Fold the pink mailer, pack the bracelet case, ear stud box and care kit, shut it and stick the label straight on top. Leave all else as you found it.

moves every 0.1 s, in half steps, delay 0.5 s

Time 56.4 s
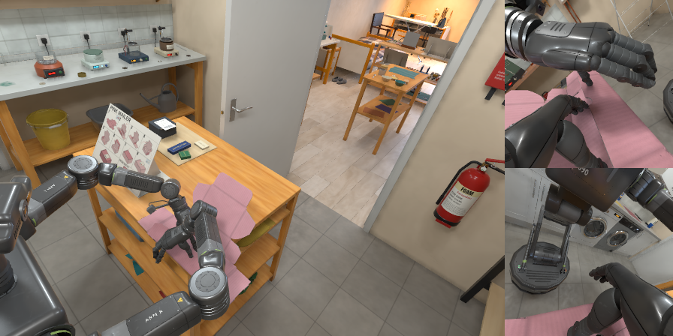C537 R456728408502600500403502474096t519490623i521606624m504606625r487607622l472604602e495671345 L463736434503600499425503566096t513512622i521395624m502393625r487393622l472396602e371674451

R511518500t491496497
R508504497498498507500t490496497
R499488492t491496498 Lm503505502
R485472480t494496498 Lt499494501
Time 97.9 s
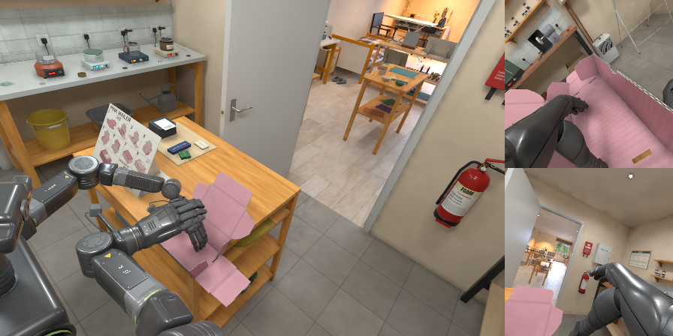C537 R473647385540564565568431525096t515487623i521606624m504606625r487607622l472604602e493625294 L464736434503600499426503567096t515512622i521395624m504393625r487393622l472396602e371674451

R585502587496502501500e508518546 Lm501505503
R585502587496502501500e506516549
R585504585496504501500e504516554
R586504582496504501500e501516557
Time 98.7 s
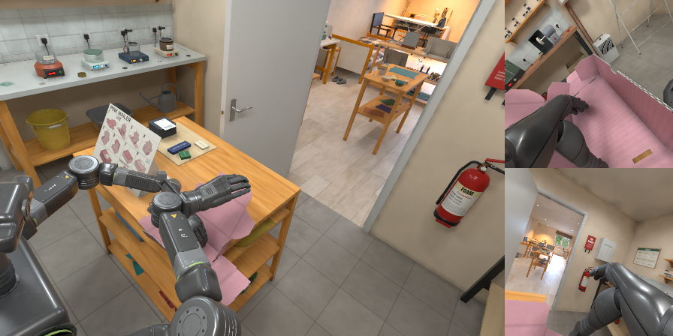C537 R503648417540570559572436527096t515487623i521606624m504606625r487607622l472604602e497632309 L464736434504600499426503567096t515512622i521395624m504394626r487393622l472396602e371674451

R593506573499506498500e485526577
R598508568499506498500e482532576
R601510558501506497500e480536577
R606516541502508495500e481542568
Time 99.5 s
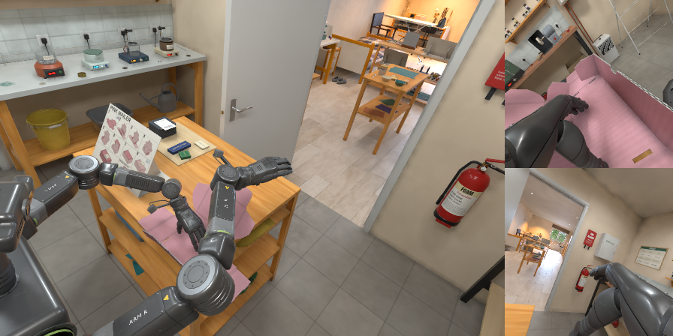C537 R539651446543572554574437526096t515487623i521606624m504606625r487607622l472604602e492641335 L464736434503600499426503567096t515512622i521395624m504394625r487393622l472396602e371674451

R493552396509506488500e551510387
R474552397509502490500e542508390
R462550399507502491500 Lt499494501
R457554403506500494500
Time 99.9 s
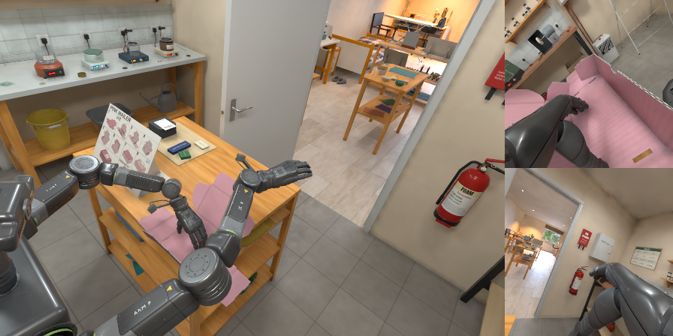C537 R556657443551568553571432519096t515487623i521606624m504606625r487607622l472604602e495648336 L464736434503600499426503567096t516512622i521395624m504393625r487393622l472396602e371674451

R452554405504500494500e521528410
R449558410502500495500e515528416
R446560411503500497500e510528420
R443564416503498497500e507534430
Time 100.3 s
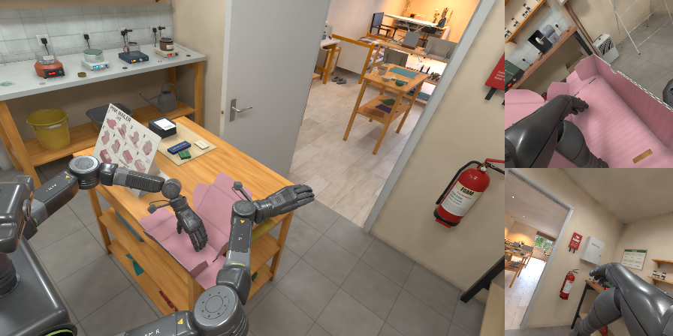C537 R553667424557560556566426513096t515487623i521606624m504606625r487607622l472604602e504650315 L464736434503600499426503567096t515512622i521395624m504394625r487393622l472396602e371674451

R442564419e504534433
R439568424502498499500e502536438
R439570428502496499500e500534445
R436574431
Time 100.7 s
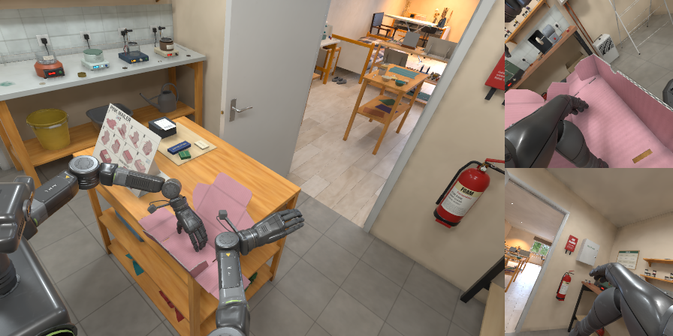C537 R543678406560556557563423510096t515487623i521606624m504606625r487607622l472604602e508656298 L464736434503600499426503567096t515512622i521395624m504394625r487393622l472396602e371674451

R435576436500496500500
R435578442501496502500e498558463
R434584445501494502500
R434586451499494504500e494566477
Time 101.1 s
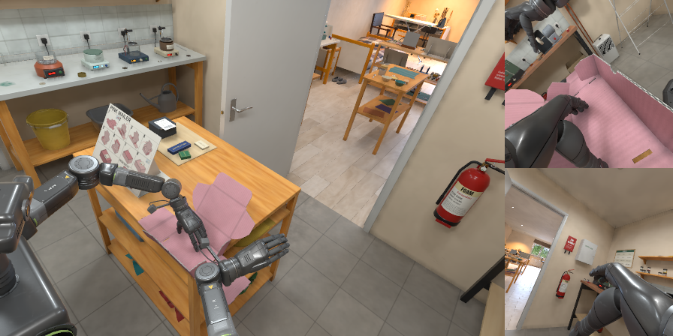C537 R532690390559554560561421510096t515487623i521606624m504606625r487607622l472604602e508663286 L464736434503600499426503567096t515512622i521395624m504394625r487393622l472396602e371674451

R434588457499494504500
R435590466499494504500e497564497
R438590473498494505500e494568502
R438594479496492508500e491572505
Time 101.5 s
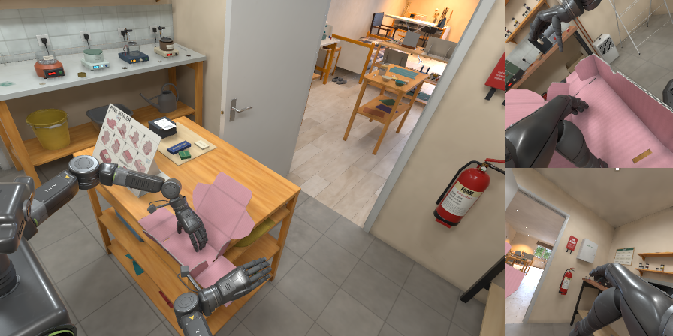C537 R519705378558553562561421511096t515487623i521606624m504606625r487607622l472604602e508673279 L464736434503600499426503567096t515512622i521395624m504394625r487393622l472396602e371674451

R439592483498492507500e491570510
R445588489498492507500e488566515
R452578496498494507500e490558518 Lm501506502
R462564501496494506500e489548512
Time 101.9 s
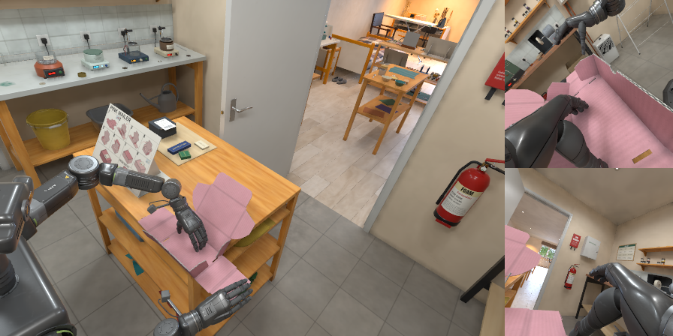C537 R506722370553555564563423514096t515487623i521606624m504606625r487607622l472604602e507685277 L464736434503600499426503567096t515512622i521395624m504394625r487393622l472396602e371674451

R469554502496494506500e487542507
R472548504
R475546507498496505500 Lt500495501
R472554510498494505500
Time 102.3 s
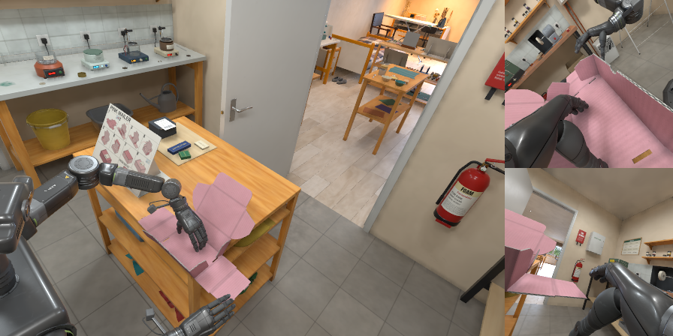C537 R495739368548558566565426518096t515487623i521606624m504606625r487607622l472604602e505698280 L464736434503600499426503567096t515512622i521395624m504394625r487393622l472396602e371674451

R473558514496494506500
R493538523499494504500
R518508534501494504500e505492515
R529480534504496501500
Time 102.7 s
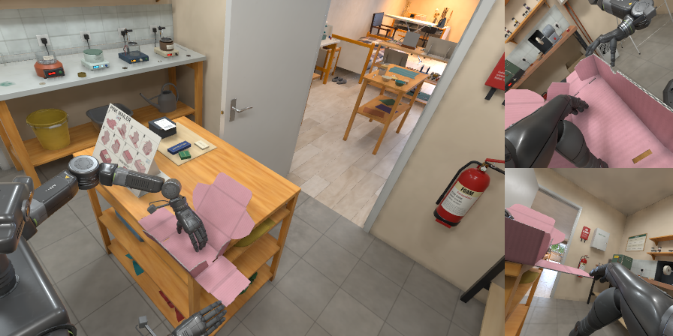C537 R489749368544561566567429521096t515487623i521606624m504606625r487607622l472604602e503706282 L464736434503600499426503567096t515512622i521395624m504394625r487393622l472396602e371674451

R524462527503498497500 Lt501495501
R513444519501502491500
R503428516500504487500e511478507
R492424520502500482500e510482516
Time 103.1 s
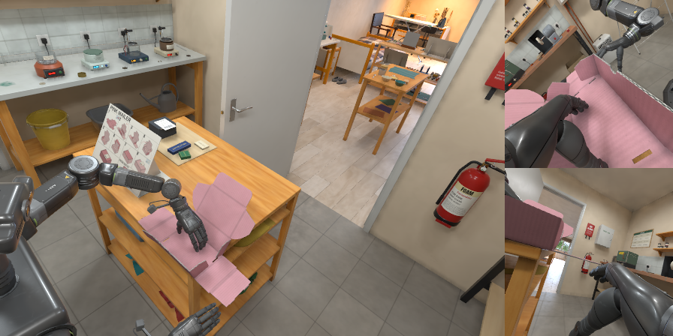C537 R487757372540562568568431524096t515487623i521606624m504606625r487607622l472604602e502709286 L464736434503600499426503567096t515512622i521395624m504394625r487393622l472396602e371674451

R486424526505496479500e508486523
R478430535507492478500e505492528
R472436542510488480500e505494532
R465444546510482482500e506494534
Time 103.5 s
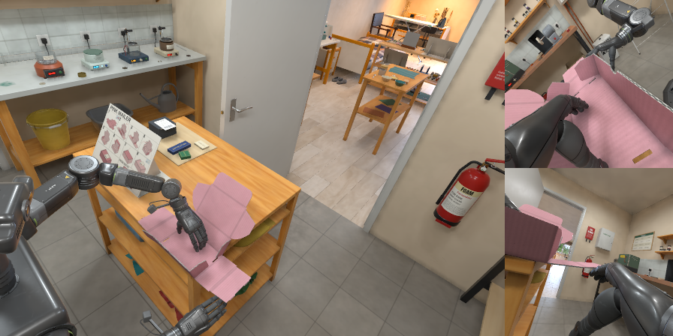C537 R491747376543559568565427523096t515487623i521605624m504606625r487607622l472604602e504705287 L464736434503600499426503567096t515513622i521395624m504394625r487393622l472396602e371674451

R460452548509480484500i501502499e504496537
R450466551506488487500e496512556
R446480553505496490500e488526576
R448492550501502491500i501500500
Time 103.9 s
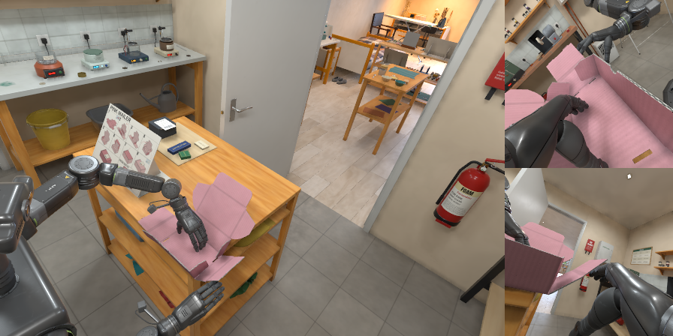C537 R487733382547550573553418522096t515487623i520605624m504606625r487607622l472604602e505703292 L464736434503600499426503567096t515513622i521395624m504394625r487393622l472396602e371674451

R457500540500504494500i501498501e479540560
R474502524i501497501e482534527
R490502501501500497500i502496501e490522495
R504502469502500493500 Lm500505502
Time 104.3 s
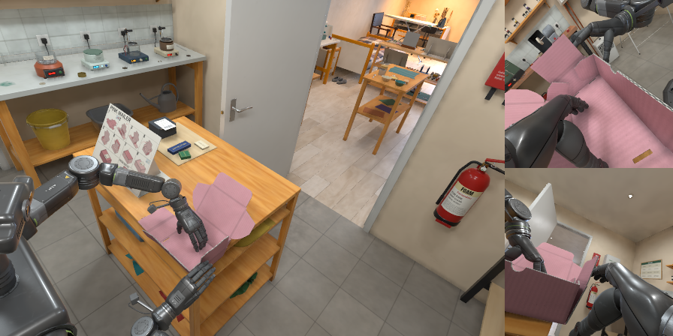C537 R478726392545542579544413522096t515488623i521606624m504606625r487607622l472604602e504705302 L464736434503600499426503567096t515513622i521395624m504394625r487393622l472396602e371674451

R511504441505500490500i502494502e502506434 Lm500505503
R513506428504500488500i501493502e500508415 Lt500494501
R512504432505498490500i500493502
R509502459
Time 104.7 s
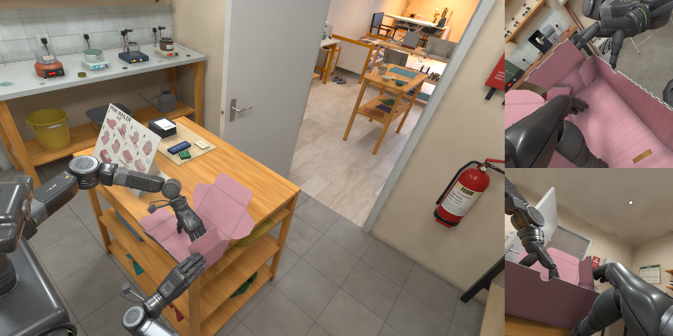C537 R472725397548540578541411520096t515487623i520604624m504606625r487607622l472604602e501711309 L464736434503600499426503567096t515513622i521395624m504394625r487393622l472396602e371674451

R505500483501500497500i499506499
Ri499509498 Lm501506501
Ri499508498
Ri500504499
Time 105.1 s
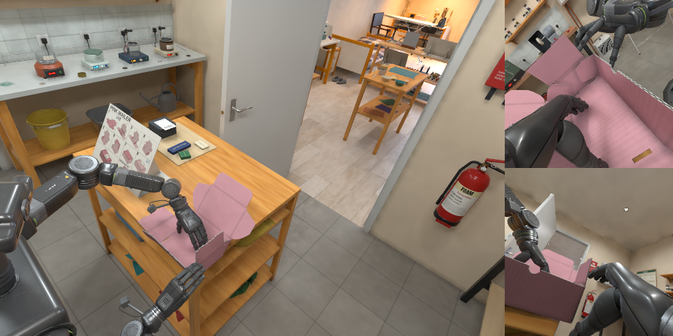C537 R474726385550535579535408518096t515487623i522597626m504606625r487607622l472604602e501712295 L464736434504600499426504567096t515512622i521395624m504393626r487393622l472396602e371674451

hold
hold
hold
hold
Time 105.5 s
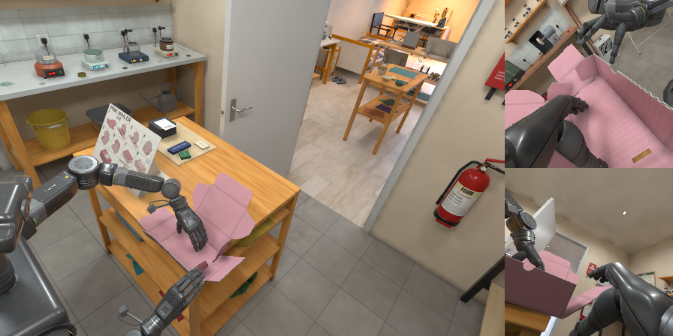C537 R474726382550534580534408517096t515487623i521604625m504606625r487607622l472604602e501711293 L464736434504600499426503567096t515512622i521395624m504393626r487393622l472396602e371674451

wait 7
Lm500506501
hold
hold
hold
hold
hold
hold
Lm501507502
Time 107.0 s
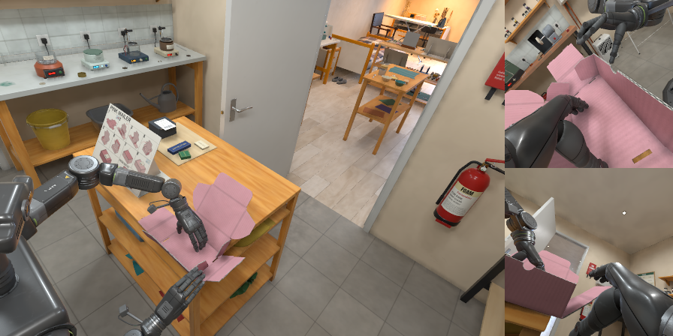C537 R475726382550534580534408517096t515487623i521604625m504606625r487607622l472604602e502712293 L464736434503600499426503567096t515512622i521395624m504393625r487393622l472396602e371674451

hold
hold
Lt501495502m501507503
hold
hold
hold
Lt501494501m501505502
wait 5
Lm501506501
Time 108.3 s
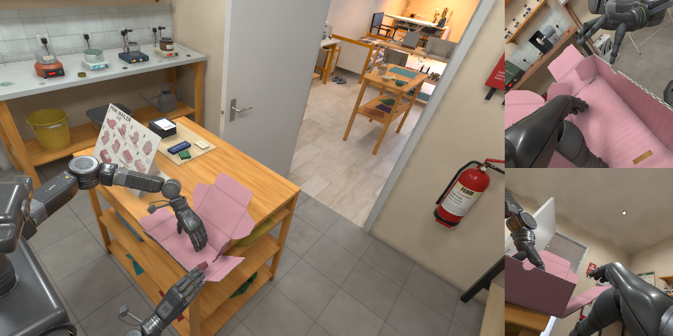C537 R475726382550534580534408517096t515487623i521604625m504606625r487607622l472604602e502711293 L464736434504600499426503567096t515512622i521395624m504394626r487393622l472396602e371674451

hold
hold
Lm500505501
hold
Lm500505502
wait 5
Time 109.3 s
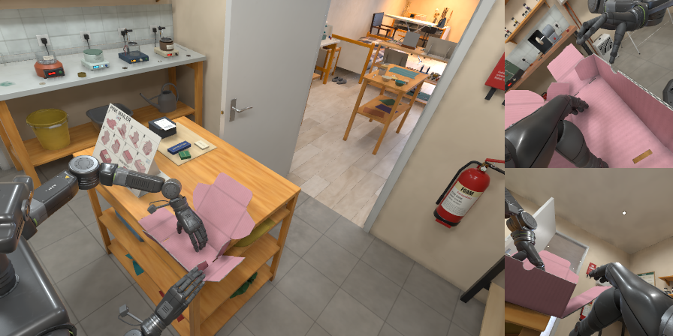C537 R475726382550534580534408517096t515487623i521604625m504606625r487607622l472604602e502712293 L464736434503600499426503567096t515512622i521395624m504394625r487393622l472396602e371674451

R498500511498486505500
R492498520493470509500
R490494525489462512500
R489494523487460511500
R493492522484460508500e517436464
R495492521481460507500e515434463 Lm501505502
R496490518480462503500e510436463
R496488518481462500500e505442465
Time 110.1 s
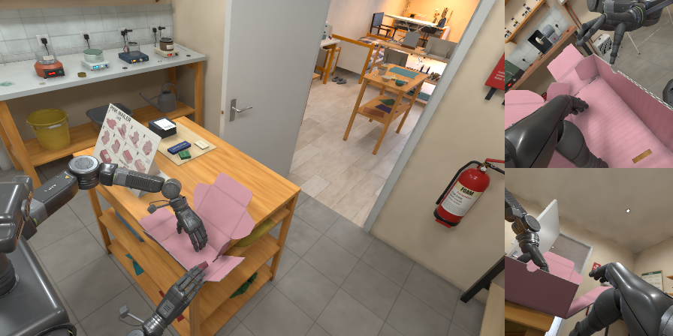C537 R473726385539538584535409524096t515487623i521604625m504606625r487607622l472604602e504706289 L464736434503600499426503567096t515512622i521395624m504394625r487393622l472396602e371674451

R497488516480462496500
R496488514478464493500
R498488511477464489500
R496486512478464486500
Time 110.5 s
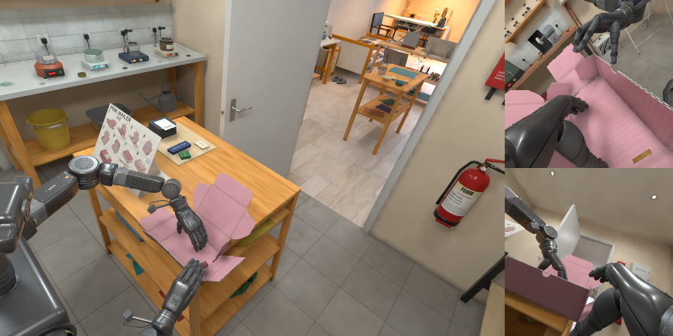C537 R471725389515549586531415543096t515487623i521604625m504606625r487607622l472604602e506694282 L464736434503600499426503567096t515512622i521395624m504394625r487393622l472396602e371674451

R495486510480466484500
R493486509481466483500
R491486510481468481500
R489486510482468479500
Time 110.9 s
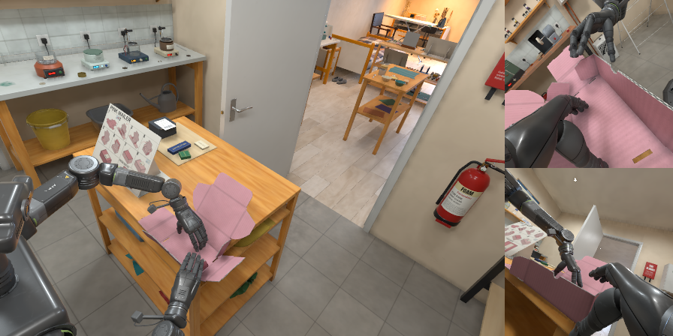C537 R469723392496560580515421560096t515487623i521604625m504606625r487607622l472604602e507685277 L464736434503600499426503567096t515512622i521395624m504394625r487393622l472396602e371674451

R487486511482468479500
R485488512482468479500 Lt500495501
R481488513483468476500
R479488512483468476500
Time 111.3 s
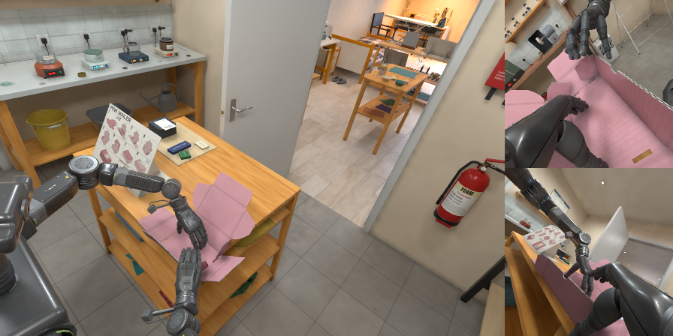C537 R467721393486571569492430571096t515487623i521604625m504606625r487607622l472604602e507678276 L464736434503600499426503567096t515512622i521395624m504394625r487393622l472396602e371674451

R477490512483468476500
R473490514483470476500e498450556
R469492515483470474500e495446559 Lm500505502
R468492518481470475500e491446567
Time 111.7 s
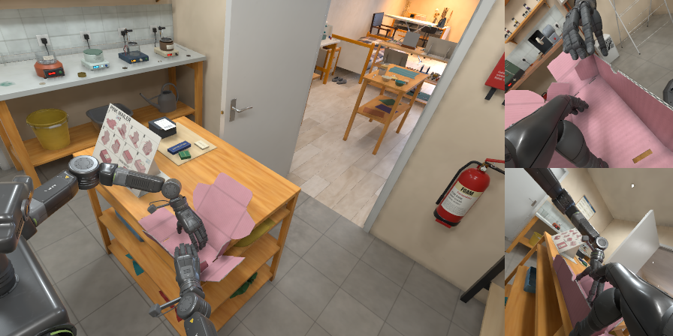C537 R465719394484581557466441574096t515487623i521604625m504606625r487607622l472604602e508668283 L464736434503600499426503567096t515512622i521395624m504394625r487393622l472396602e371674451

R471494519481472477500e488448568
R473500520485476480500
R491518522490486489500
R512526528496494495500
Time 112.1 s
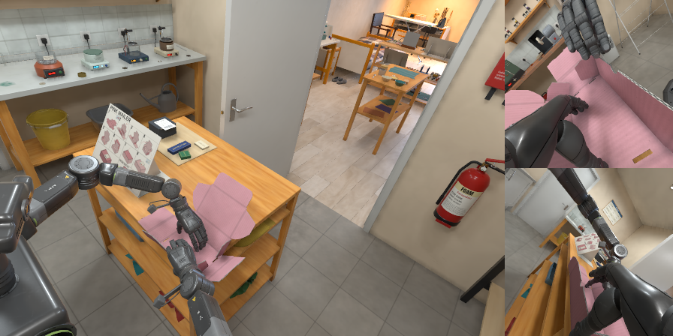C537 R460718396487589544443457570096t515487623i521604625m504606625r487607622l472604602e508658293 L464736434503600499426503567096t515512622i521395624m504394625r487393622l472396602e371674451

R532516536
R537498540
R528490531
R511494513
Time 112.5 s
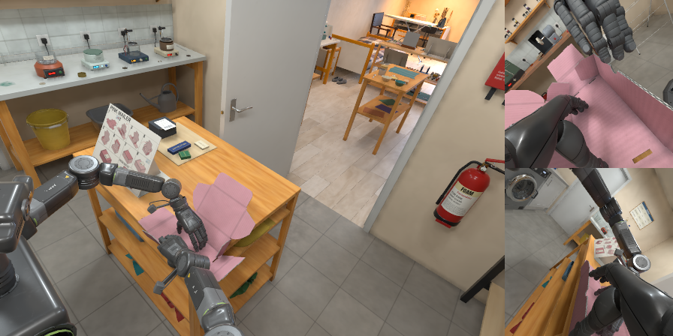C537 R454718399494595532426474562096t515487623i521604625m504606625r487607622l472604602e506651305 L464736434503600499426503567096t515512622i521395624m504394625r487393622l472396602e371674451

R488498485
R475496466
R475482454
R483466457
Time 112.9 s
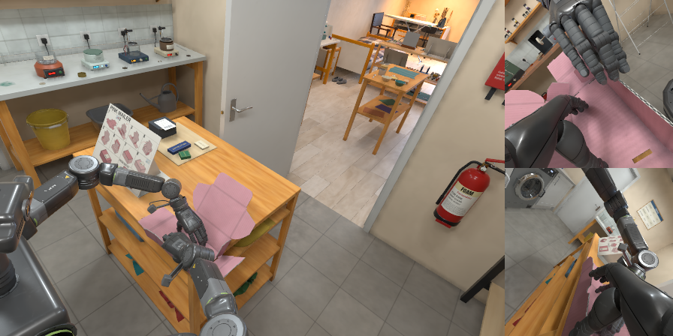C537 R460720405495595531425476561096t516487623i521604625m504606625r487607622l472604602e507655309 L464736434503600499426503567096t515512622i521395624m504394625r487393622l472396602e371674451

R493472473
hold
hold
R501500502
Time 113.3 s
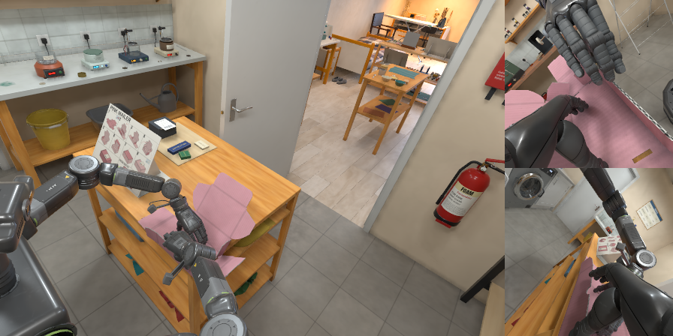C537 R457719402495595532425475561096t515488623i521604625m504606625r487607622l472604602e506652306 L464736434503600499426503567096t515512622i521395624m504394625r487393622l472396602e371674451

hold
hold
Lm500506501
R499498498
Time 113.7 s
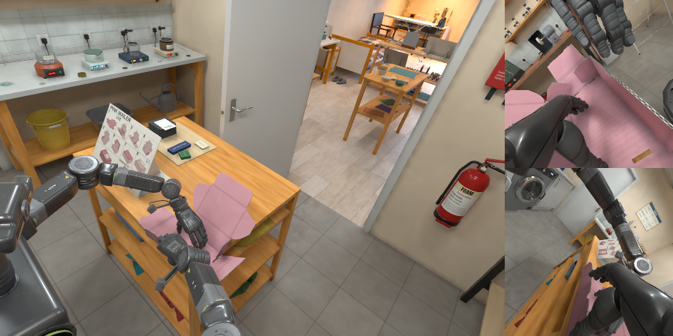C537 R456715397495595532425475561096t515488623i521604625m504606625r487607622l472604602e506650302 L464736434503600499426503567096t515512622i521395624m504393625r487393622l472396602e371674451

hold
hold
Lm501505502
hold
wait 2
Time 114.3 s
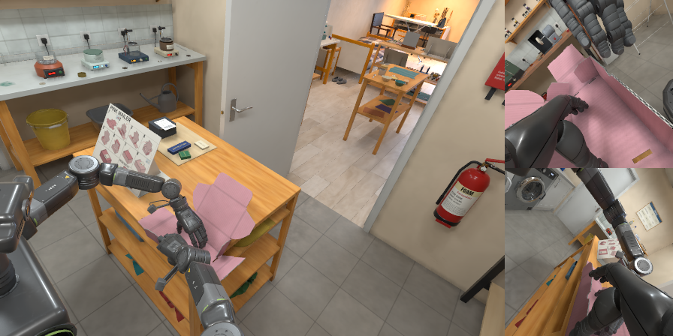C537 R456715397495595531425475561096t515488623i521604625m504606625r487607622l472604602e506650302 L464736434503600499426503567096t515513622i521395624m504394625r487393622l472396602e371674451

hold
hold
hold
hold
hold
Lm500505503
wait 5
Lm501505501
hold
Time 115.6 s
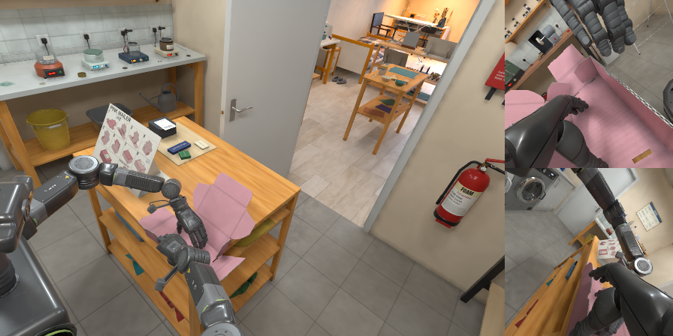C537 R456715397495595531425475561096t515488623i521604625m504606625r487607622l472604602e506650302 L464736434504600499426504567096t515512622i521395624m504394626r487393622l472396602e371674451

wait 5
L493512498
L493496498
L495480498m500506501
R498496501 L496468499t500498501
R498490501499502498500 L496456506t500502501m500499500e499472498
R499484504497502499500 L492450513501502502500t500503500m500496499
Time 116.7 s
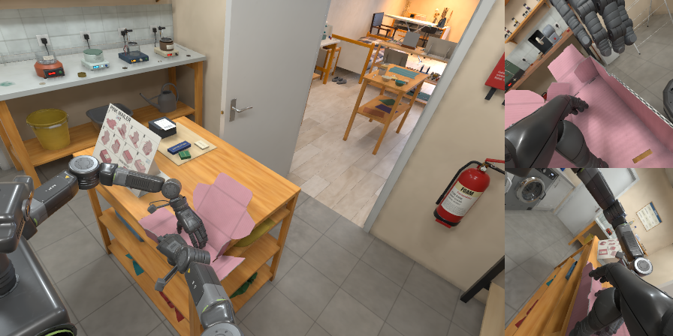C537 R456715397495595531425475561096t515488623i521604625m504606625r487607622l472604602e506650302 L464736434503600499426503567096t515512622i521395624m504393625r487393622l472396602e371674451

R504474511496504499500 L488432527t500503500m500496499
R507466521494506500500 L485414537501498504500t500502499m500497499
R512460528491508499500 L482398545499490503500e481456500
R511462530489510498500 L477394542496480501500t500501500e473450501
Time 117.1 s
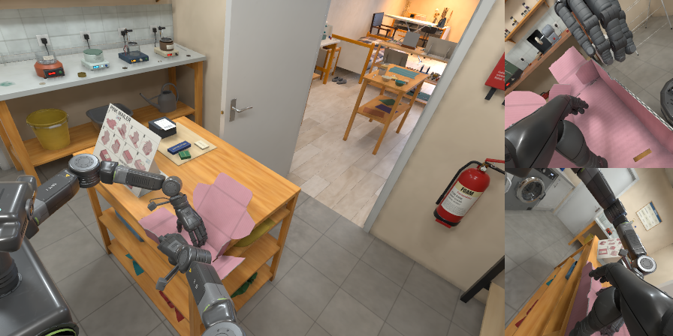C537 R456714398495595531425476561096t515488623i521604625m504606625r487607622l472604602e505649302 L463731434501600499426502567096t515509623i521395624m504398626r487393622l472396602e371671451

R512470530489510498500 L475402536493472498500e463454502
R511480530489510500500 L475416530490464497500e455460503
R511490526492508501500 L478436521490460495500
R510498524492508501500 L480450515490458495500
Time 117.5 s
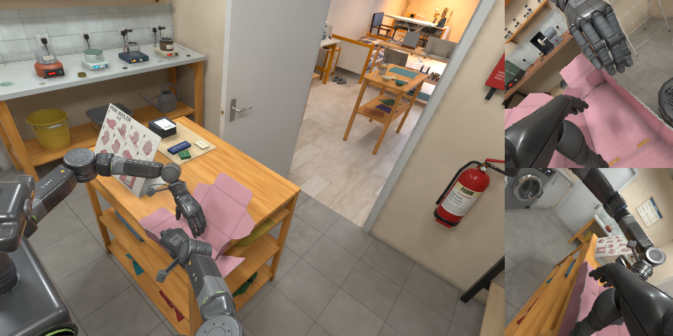C537 R458709401496596527427479565096t515488623i521604625m504606625r487607622l472604602e504644304 L461716441500600499425500566096t515512623i521395624m504394625r487393622l472396602e368664451

R509502520494508500500 L482458510491458493500
R507506514493506498500 L481466507491460493500
R507508513496504499500 L482472504493460492500
R506508511496504499500 L484478502493460492500e454476495
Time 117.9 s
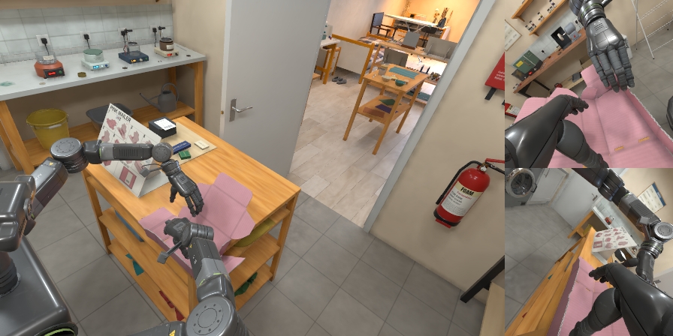C537 R460705407498598520431484571096t515488623i521604625m504606625r487607622l472604602e501640310 L456700447503600494412505548096t515512623i521395624m504394625r487393622l472396602e360656451

R506508511496504499500 L485482501493460492500e454468491
R505508509496504499500 L487486498492460490500e458470489
R503508508 L487488498494458489500
R502510506498504501500 L486492496497458491500
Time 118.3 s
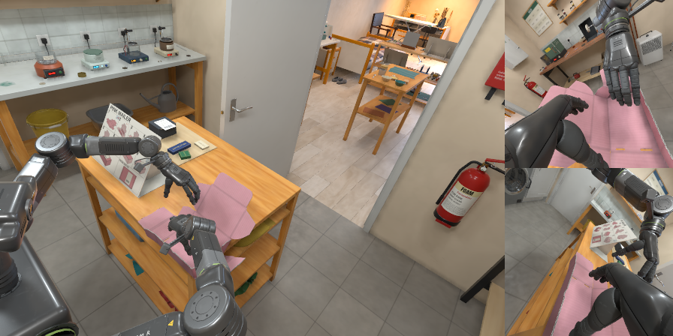C537 R462706410499599516434487574096t515488623i521604625m504606625r487607622l472604602e499639314 L453693449510599490403512522096t515512623i521395624m504394625r487393622l472396602e349652451

R503508508 L488492496497460491500
R505510507498504501500 L489496493497460491500e481466483
R504510505497502499500 L489500493497458491500e483476487
R504510505496502499500 L491502493497458491500e488492496
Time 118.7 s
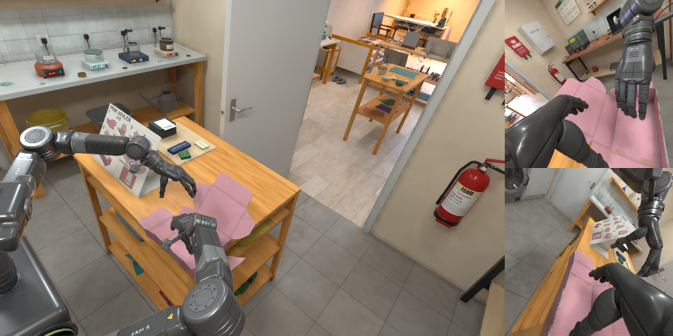C537 R463708412500599513436490576096t515488623i521604625m504606625r487607622l472604602e499639317 L451690449519598489402518494096t515512623i521395624m504394625r487393622l472396602e340646449

R504512505 L492504494499458490500e494506502
R502510506498504501500 L494504494500458489500e502510506
R502512506 L494508494500458489500
R502510506498502501500 L495508493500458489500
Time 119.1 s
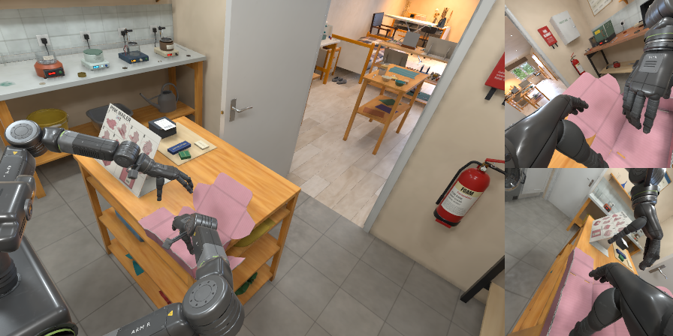C537 R464710414500599512438491578096t515488623i521604625m504606625r487607622l472604602e498639319 L449689448528596494409524467096t515512623i521395624m504394625r487393622l472396602e336640446

R504512505498502501500 L495512493501458491500
R504512505498502501500 L498514494501458491500
R504512505497504499500 L501518496502458493500e549494500
R501512504 L501520496502458493500e558490497
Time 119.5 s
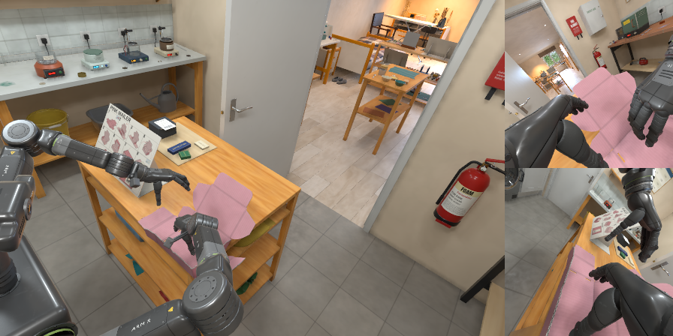C537 R464712415500600510439492579096t515488623i521604625m504606625r487607622l472604602e498640322 L448691448535594502423530443096t515512623i521395624m504394625r487393622l472396602e335641446

R502514506497502499500 L502524495500458494500e566494496
R504516505498502501500 L503528497500458494500e573502496
R504520505496502501500 L509538501499458496500e579508496
R505520507496504501500 L513544508497458497500e582512492
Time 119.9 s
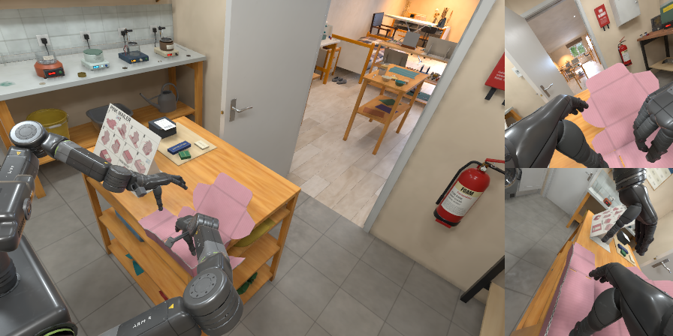C537 R465715417500600508440493580096t515488623i521604625m504606625r487607622l472604602e497641324 L448694448538591513444534425096t515512623i521395624m504394625r487393622l472396602e342641447

R505526509496504501500 L523556517491460499500e579524496
R504532511496504499500 L528568526485464501500e573538498
R505534513496504499500 L533568535480478503500e546544505
R504534511498504501500 L535562539477492502500e522542509
